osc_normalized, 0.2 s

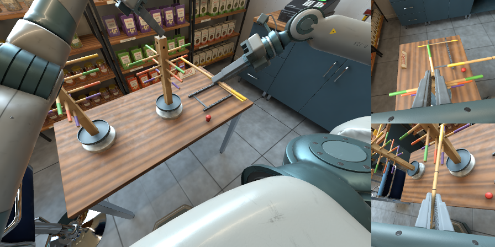R 449 -353 1116, 41 62 -67, 7 -75 -66, 9. L 717 -256 1211, 6 -64 -77, -100 -10 0, 9. Base. Camera 120 -41 1420, 54 -30 -79, -49 -87 0

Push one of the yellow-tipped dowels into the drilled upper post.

[-0.011, 0.158, 0.125, 0.055, -0.016, 0.028, 0.99, 0.000, 0.000, 0.000, 0.000, 0.000, 0.000, 1.00, 0.000, 0.000, 0.000]
